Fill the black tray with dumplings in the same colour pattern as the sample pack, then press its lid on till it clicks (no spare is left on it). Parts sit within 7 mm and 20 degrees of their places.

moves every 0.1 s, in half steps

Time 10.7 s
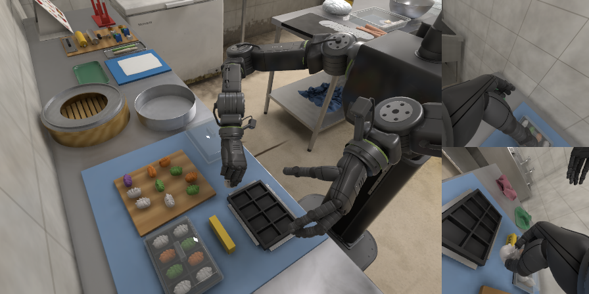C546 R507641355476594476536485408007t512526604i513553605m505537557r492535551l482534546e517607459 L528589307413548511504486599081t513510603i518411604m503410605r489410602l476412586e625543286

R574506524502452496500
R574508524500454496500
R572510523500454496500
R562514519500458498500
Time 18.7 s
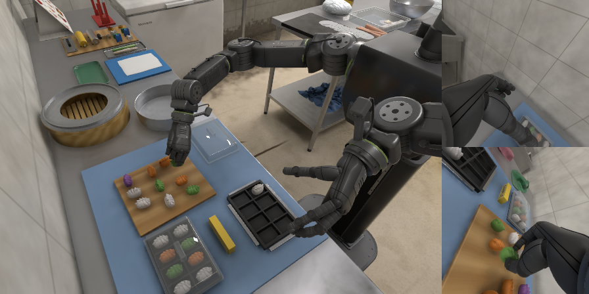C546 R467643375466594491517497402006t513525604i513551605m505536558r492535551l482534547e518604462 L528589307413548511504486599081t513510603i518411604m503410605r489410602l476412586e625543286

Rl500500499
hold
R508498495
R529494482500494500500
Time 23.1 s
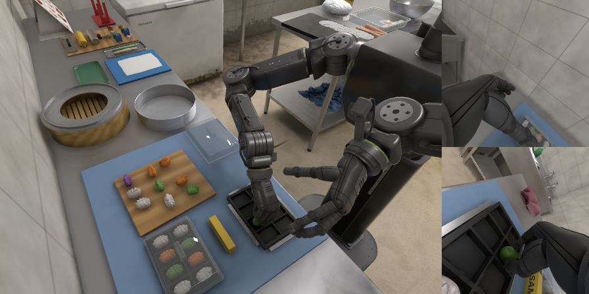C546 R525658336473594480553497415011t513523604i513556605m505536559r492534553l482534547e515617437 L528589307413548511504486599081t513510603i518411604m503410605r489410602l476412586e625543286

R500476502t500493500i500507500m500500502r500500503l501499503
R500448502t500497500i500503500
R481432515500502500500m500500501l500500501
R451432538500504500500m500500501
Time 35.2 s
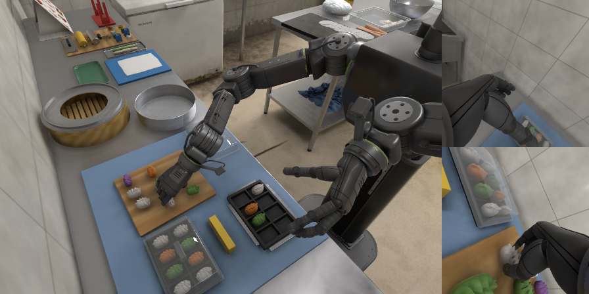C546 R463656349464593504446483418016t512519604i512558605m506536562r492534556l482533550e515616438 L528589307413548511504486599081t513510603i518411604m503410605r489410602l476412586e625543286

Rt500503500i500496500
Rt500503500
Rt500503500
Rt500504500
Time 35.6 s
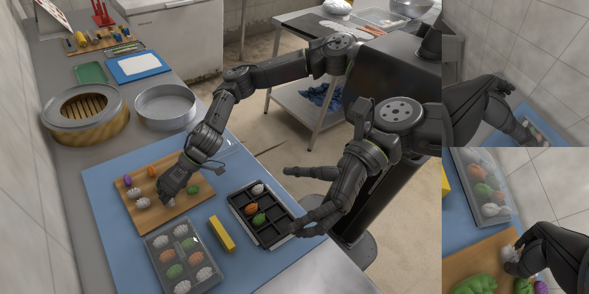C546 R463655349464593504446483418011t512522604i512555605m506536562r492534556l482533550e515616438 L528589307413548511504486599081t513510603i518411604m503410605r489410602l476412586e625543286

Rt501504499i501495499r500500499
Ri501494499m500500498r500500498l501500498
R502492502t501503499r500500497
R504468502m500500497
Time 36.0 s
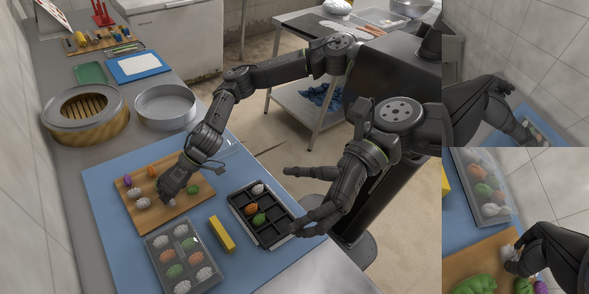C546 R463655350464593504446483418008t513524604i513552605m506536560r492534554l482533548e515616439 L528589307413548511504486599081t513510603i518411604m503410605r489410602l476412586e625543286

R506442500i500497499r500500498l500500498
R514432499m500500498r500501498
R522436496t500503500
R520458498
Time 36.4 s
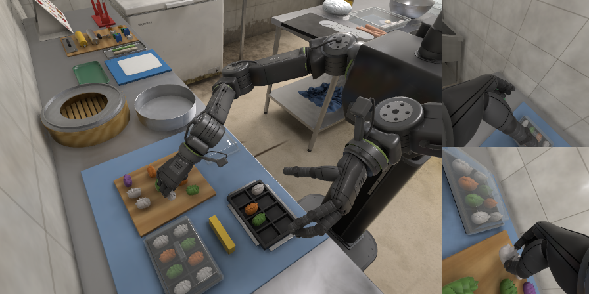C546 R465645349464593504446483418008t513524604i513551605m506536558r492534551l482533546e514613439 L528589307413548511504486599081t513510603i518411604m503410605r489410602l476412586e625543286

hold
Ri500497499
Rt500504499l500501500
hold
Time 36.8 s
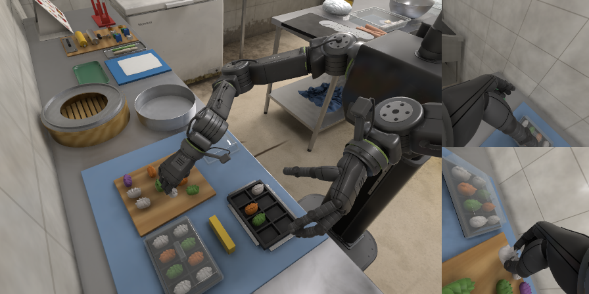C546 R466643349464593504446483418007t512524604i513551604m506536558r492535551l482533546e513612439 L528589307413548511504486599081t513510603i518411604m503410605r489410602l476412586e625543286

hold
hold
R524496496500490500500
R546494493500478500500
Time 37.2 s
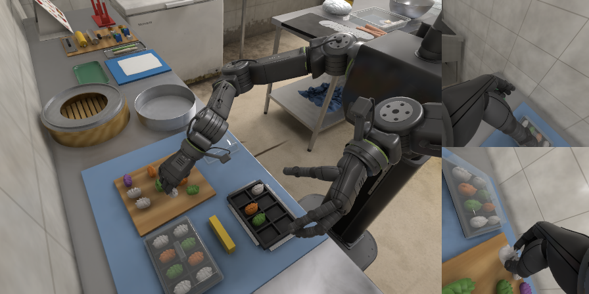C546 R467643349464593504447483417007t512524604i513551604m506536558r492535551l482534546e514612440 L528589307413548511504486599081t513510603i518411604m503410605r489410602l476412586e625543286

R569490489500466500500e500490522
R581490488502458498500
R587488485502454498500
R591490485502452498500
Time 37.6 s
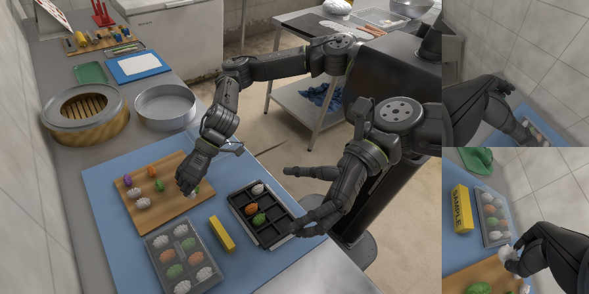C546 R479641347464593496468484407007t512524604i513551604m506536558r492535551l482534546e514611444 L528589307413548511504486599081t513510603i518411604m503410605r489410602l476412586e625543286

R591490485500452498500
R591492485500452498500
R589494485500452498500
R589494485500452498500
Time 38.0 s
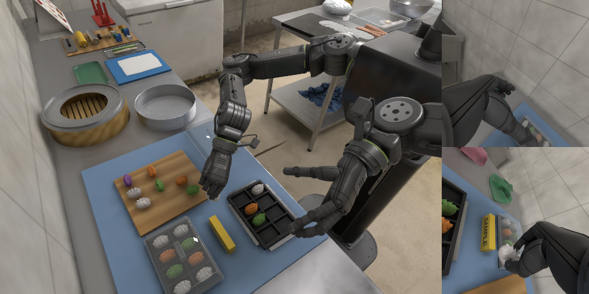C546 R495640344467593486495484401007t512525604i513551604m506536558r492535551l482534546e514610447 L528589307413548511504486599081t513510603i518411604m503410605r489410602l476412586e625543286

R591496485502450498500
R591498485502450498500
R589500483500452498500
R589500483500452498500
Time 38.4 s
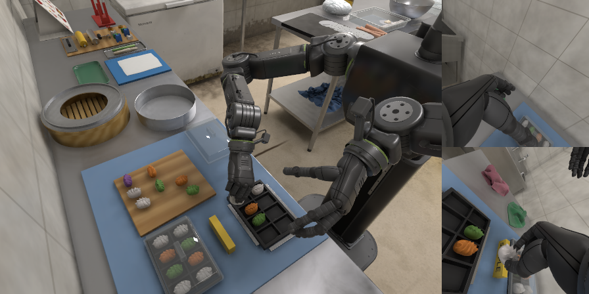C546 R511640341473594478524485404007t512525604i513551604m506536558r492535551l482534546e514609446 L528589307413548511504486599081t513510603i518411604m503410605r489410602l476412586e625543286

R589504483500452498500
R591506485502452498500
R589508485502452498500
R587510485502452498500
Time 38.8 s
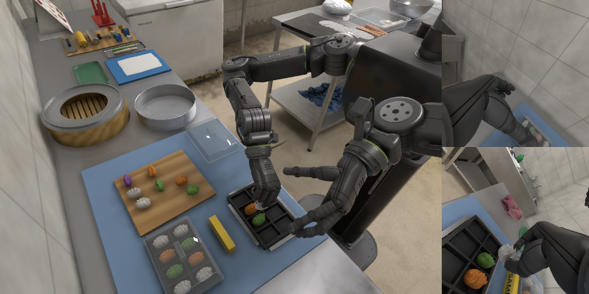C546 R527641338481594472551485415006t512525604i513551604m506536558r492535551l482534546e513611442 L528589307413548511504486599081t513510603i518411604m503410605r489410602l476412586e625543286

R579512486500452498500e497506464
R569514489500456498500
R553520490500468498500
R542532493500480498500
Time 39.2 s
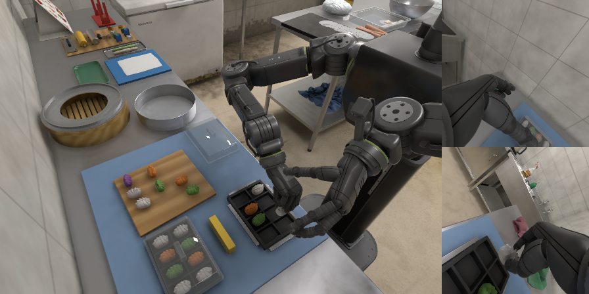C546 R539644335490594468571485431006t512525604i513551604m506536558r492535551l482534546e513612436 L528589307413548511504486599081t513510603i518411604m503410605r489410602l476412586e625543286

R526544496
R516552499
R508554501
R504550502
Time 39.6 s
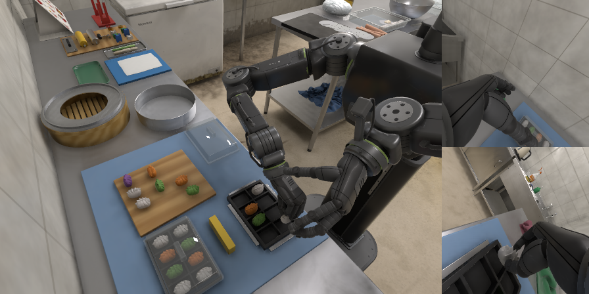C546 R543652335492594468574484434006t512525604i513550604m506536558r492535551l482534546e515617435 L528589307413548511504486599081t513510603i518411604m503410605r489410602l476412586e625543286

R502534502
hold
hold
hold
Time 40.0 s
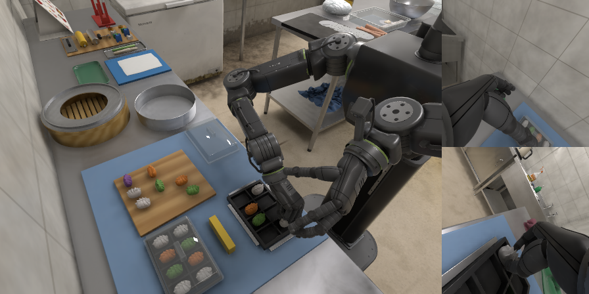C546 R543657335492594468574484434006t512525604i513550604m506536558r492535551l482534546e516619435 L528589307413548511504486599081t513510603i518411604m503410605r489410602l476412586e625543286

hold
hold
hold
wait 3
Rt501500500i500501500m500500501r500500501l500499501
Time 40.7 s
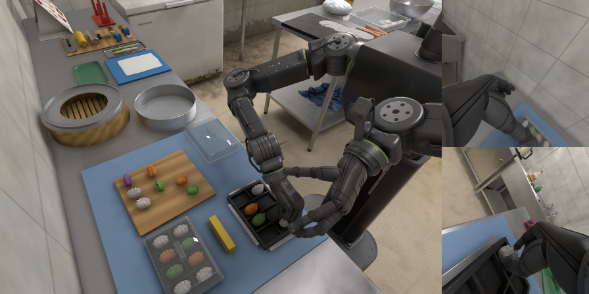C546 R543657335492594468574484434006t512525604i513550604m506536558r492535551l482534546e516619435 L528589307413548511504486599081t513510603i518411604m503410605r489410602l476412586e625543286

Rt501495500i500507501m500500502r500500502l500499502
Rt500493501i499510501m500499503r499500503l500499503
Rt500494500i500509500
Ri500505500m499500502r500500502
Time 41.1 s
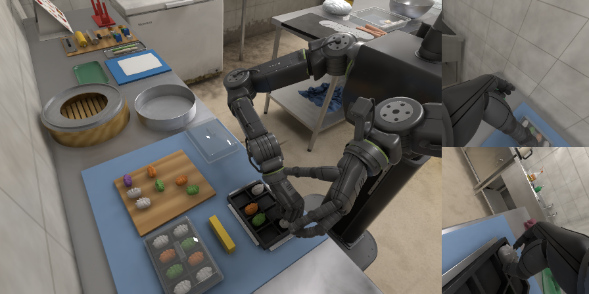C546 R543657335492594468574484434016t512519605i513560605m506536561r491534554l482533549e516619435 L528589307413548511504486599081t513510603i518411604m503410605r489410602l476412586e625543286

R500500502m499501502
hold
R500492502i500499500r500499501
R500466502
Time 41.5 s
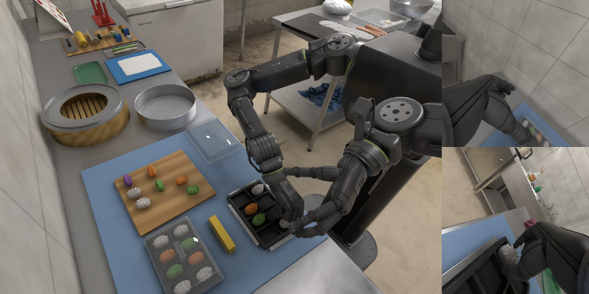C546 R543657335492594468574484434020t513517604i513562605m505536562r492534555l482533549e516619435 L528589307413548511504486599081t513510603i518411604m503410605r489410602l476412586e625543286

R488440503500502502500
R456434505502510502500
R423444510502518504500
R395460516502526504500
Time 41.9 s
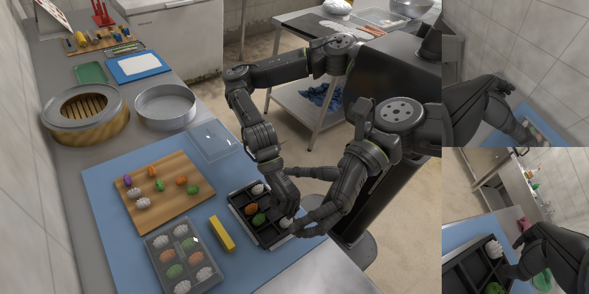C546 R536647336489595469570486430020t513517604i513561605m505536562r492533556l482533549e514614437 L528589307413548511504486599081t513510603i518411604m503410605r489410602l476412586e625543286

R379472519502528506500
R373480520502530506500e496474522
R371484518502530506500e495474514
R371488518502530506500
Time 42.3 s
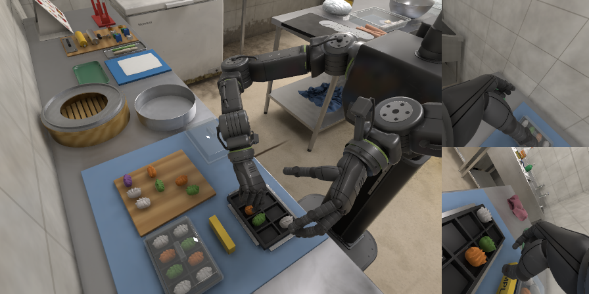C546 R513643339481595473557488419020t513517604i513561605m505536562r492533556l482533549e513609441 L528589307413548511504486599081t513510603i518411604m503410605r489410602l476412586e625543286

R371492518502530506500
R371496518504530506500
R371498518505532508500
R371502518503532508500
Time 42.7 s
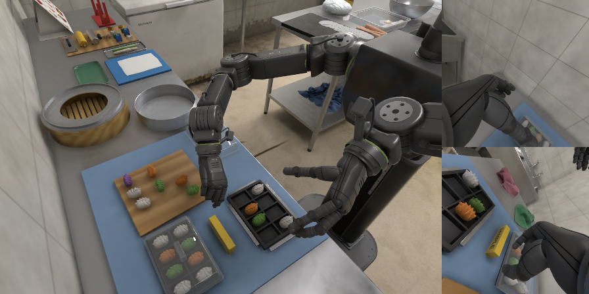C546 R490642342475595479542492410020t513517604i513561605m505536562r492533556l482533549e512607441 L528589307413548511504486599081t513510603i518411604m503410605r489410602l476412586e625543286

R373504518503530508500
R373506518503530508500
R371508518503530508500
R371510516505532508500
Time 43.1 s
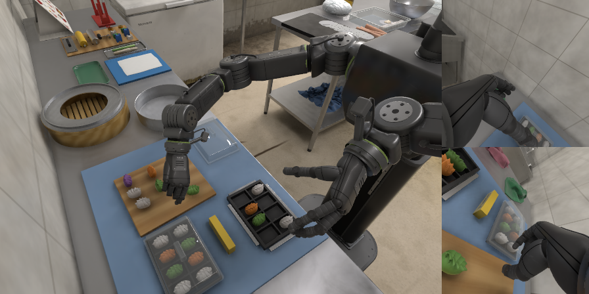C546 R466643345468594486525494403020t513517604i513561605m505536562r492533556l482533549e511606436 L528589307413548511504486599081t513510603i518411604m503410605r489410602l476412586e625543286

R377510515505530508500
R397508514502526506500
R425506510502518506500
R458504505
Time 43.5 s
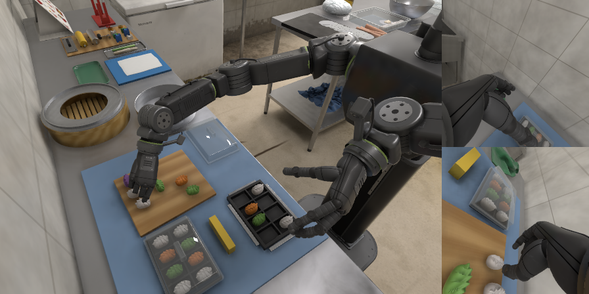C546 R447645348464593493510496401020t513517604i513561605m505536562r492533556l482533549e511605425 L528589307413548511504486599081t513510603i518411604m503410605r489410602l476412586e625543286

R484502501500506504500
hold
hold
hold
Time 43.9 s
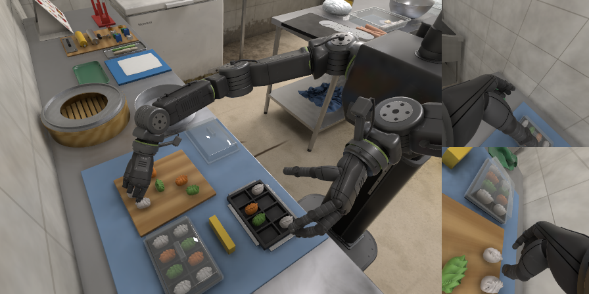C546 R444645348463593494507496400020t513517604i513561605m505536562r492533556l482533549e511604424 L528589307413548511504486599081t513510603i518411604m503410605r489410602l476412586e625543286

hold
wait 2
R506498500
hold
hold
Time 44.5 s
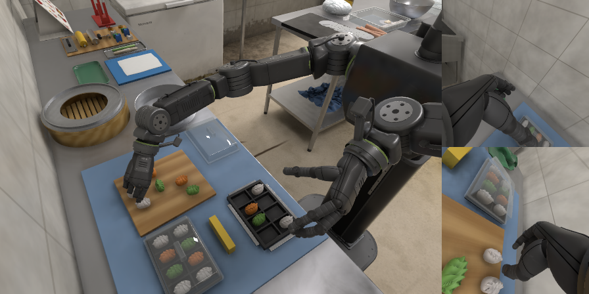C546 R444645348463593494507497400020t513517604i513561605m505536562r492533556l482533549e511605424 L528589307413548511504486599081t513510603i518411604m503410605r489410602l476412586e625543286

hold
R506520500t500499500i500501500
R508542497e503514490
R508554497
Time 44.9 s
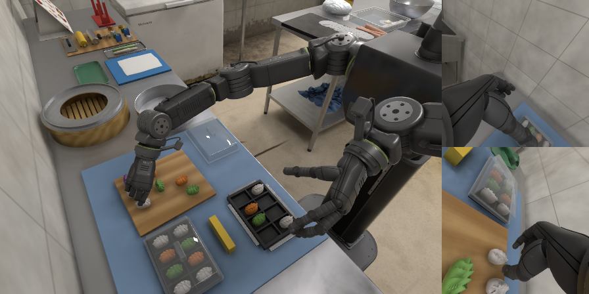C546 R445650347463593494507497400021t512516604i513562605m505536562r492533556l482533549e512606424 L528589307413548511504486599081t513510603i518411604m503410605r489410602l476412586e625543286

R504552500
R504534502
hold
hold
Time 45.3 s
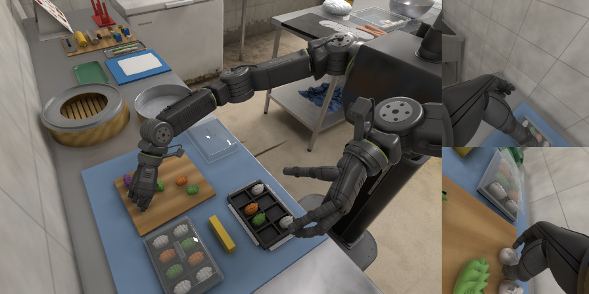C546 R445656347463593494507497400021t512516604i513563605m505536562r492533556l482533549e512608423 L528589307413548511504486599081t513510603i518411604m503410605r489410602l476412586e625543286

hold
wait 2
Rt500505500i499495500
hold
Ri500495500
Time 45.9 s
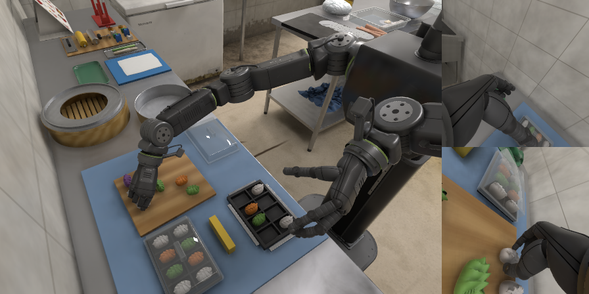C546 R445656347463593494507497400015t513520604i512559605m505536562r492533556l482533549e512609423 L528589307413548511504486599081t513510603i518411604m503410605r489410602l476412586e625543286

Rt500504500i500494500
hold
Rt500503500
Rt500501500i500496499
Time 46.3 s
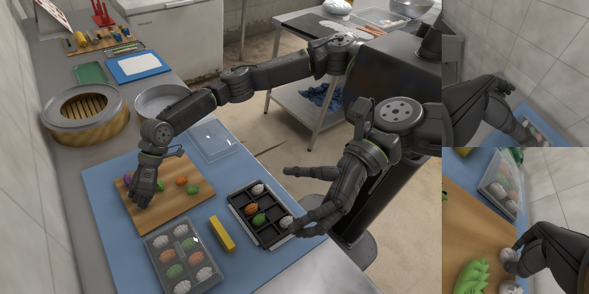C546 R445656347463593494507497400011t513523604i513555606m505536562r492533556l482533549e512609423 L528589307413548511504486599081t513510603i518411604m503410605r489410602l476412586e625543286

Rt500504499i501494498m500500498r500501498l501500499
R504482500m500500497r500500497l501501498
R504456500
R510434501m500500498r500500498l500500498
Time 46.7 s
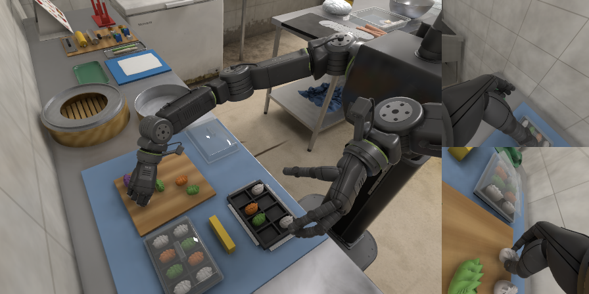C546 R445652347463593494507497400007t513524604i513551604m505537560r492534553l482534548e512607423 L528589307413548511504486599081t513510603i518411604m503410605r489410602l476412586e625543286

R520430502i500497500m500500498l500500499
R524446504r500501498l500500499
R518470503502498500500
Rt500503500i501496499
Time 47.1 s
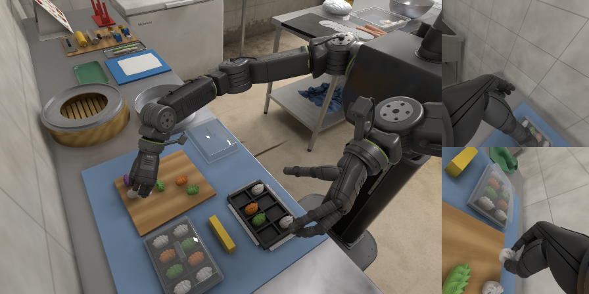C546 R448643348462593494508497400007t513524604i513551605m505537558r492534551l482534546e511604428 L528588307413548511504486599081t513510603i518411604m503410605r489410602l476412586e625543286

Rm500500499
hold
hold
Ri500498500m500500501
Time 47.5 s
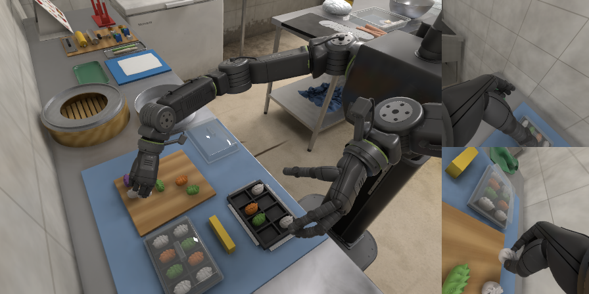C546 R448643348463593495508497400007t513524604i514550605m505537557r492535551l482534546e511604427 L528589307413548511504486599081t513510603i518411604m503410605r489410602l476412586e625543286

Rt500502500r500500501l500500501
hold
R508498501m500500502r500500502
R532494504500496500500l500500501
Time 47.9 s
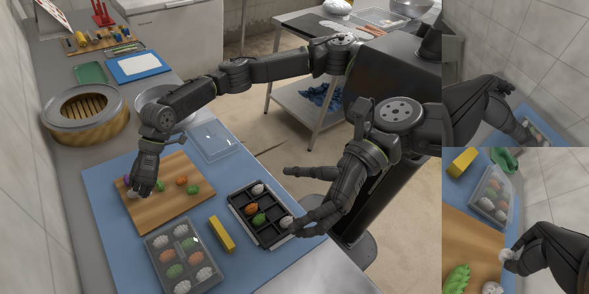C546 R449643348463593495508497400007t513524605i513551606m505536559r492534553l482534547e511604428 L528589307413548511504486599081t513510603i518411604m503410605r489410602l476412586e625543286

R563488507500492498500m500500502e499498546
R595484509500486498500r500500501l500499501e503496566
R615482511500482498500e505498570
R627484512500480496500m500500501e507496566
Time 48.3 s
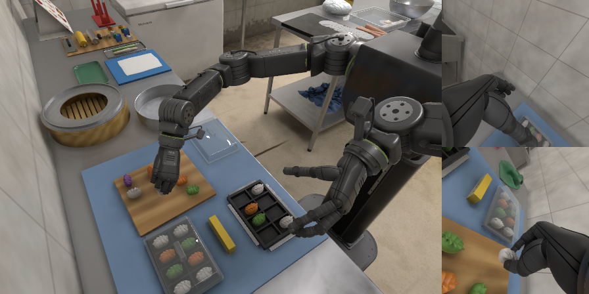C546 R465641349464593491516497401007t513524605i513551606m505536560r492534554l482533548e511603438 L528589307413548511505486599081t513510603i518411604m503410605r489410602l476412586e625543286

R631488512500480496500l501500501
R631494512502480496500i500498500r500500501
R631498512502480496500
R631504512502480496500
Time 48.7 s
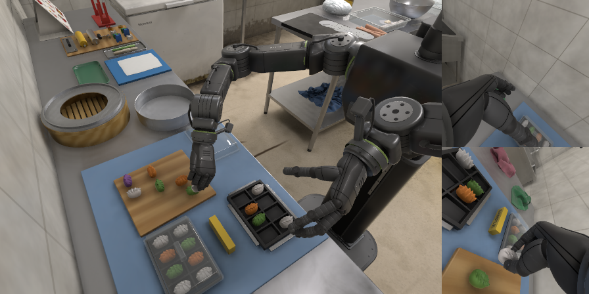C546 R487640351466593488528497404007t513524605i513551606m505536561r492534554l483533549e513603449 L528589307413548511505486599081t513510603i518411604m503410605r489410602l476412586e625543286

R629510512502480494500i500497499
R623516513502478494500
R613522511502480496500
R589532507500486496500
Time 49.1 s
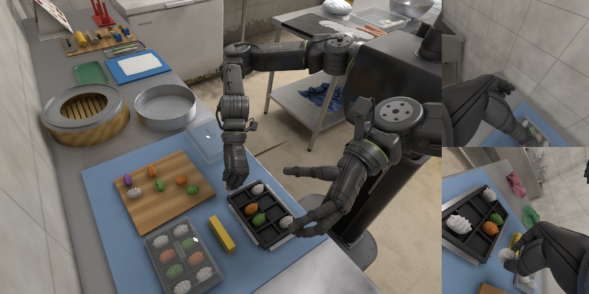C546 R508643353470594485539497408007t513524605i513551606m505536561r492534555l483533549e515604454 L528589307413548511505486599081t513510603i518411604m503410605r489410602l476412586e625543286

R561540505500492498500
R534548503
R518552501e504516498
R508552499
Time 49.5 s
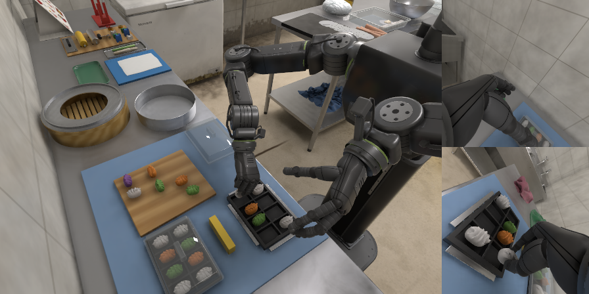C546 R514652354471594484541497409007t513524605i513551606m505536561r492534555l483533549e516608455 L528589307413548511504486599081t513510603i518411604m503410605r489410602l476412586e625543286

R504546500
R502530502
R502514502
hold
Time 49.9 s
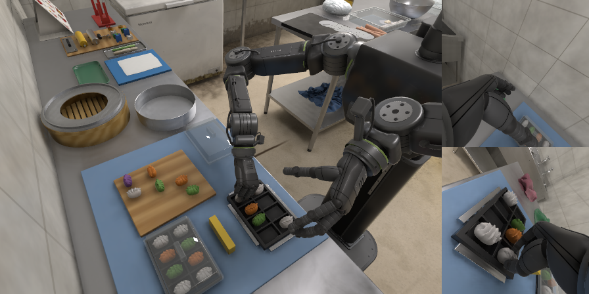C546 R514657354471594484541497409007t513524605i513551606m505536561r492534555l483533549e517610455 L528589307413548511504486599081t513510603i518411604m503410605r489410602l476412586e625543286

hold
hold
Ri500499500
R502496500t500498500i500503500m500500501
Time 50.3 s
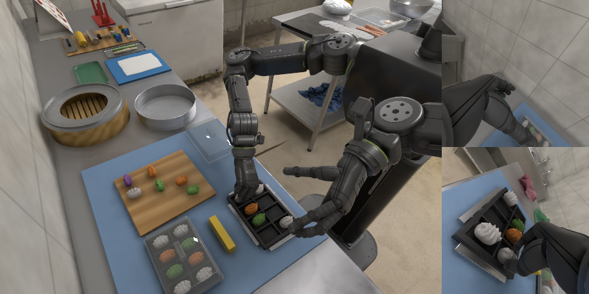C546 R514657354471594484541497409007t513524605i513551606m505536561r492534555l483533549e517610455 L528589307413548511504486599081t513510603i518411604m503410605r489410602l476412586e625543286

Rt500495500i500508500r500499501l500500501
R502490500t500494499i500509499
R502468500t500495499i500508499
R494444502500498500500t500497500i500504500
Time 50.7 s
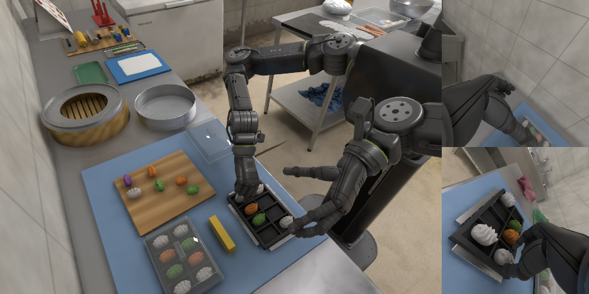C546 R514654354471594484541497409018t513518604i513561605m505536562r492533556l482533550e516609455 L528589307413548511504486599081t513510603i518411604m503410605r489410602l476412586e625543286

R469432512
R437432521500496500500
R410448529500494502500
R394464534498492502500
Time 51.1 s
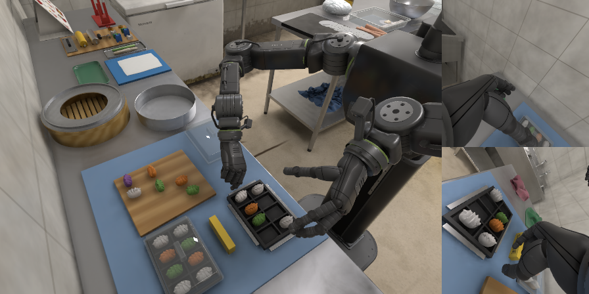C546 R502643357471594483544497410020t513517605i513562606m505536562r492533556l482533550e516604457 L528589307413548511504486599081t513510603i518411604m503410605r489410602l476412586e625543286

R388482537498492502500
R386494537498492502500
R386506537500492502500
R390514534500494502500
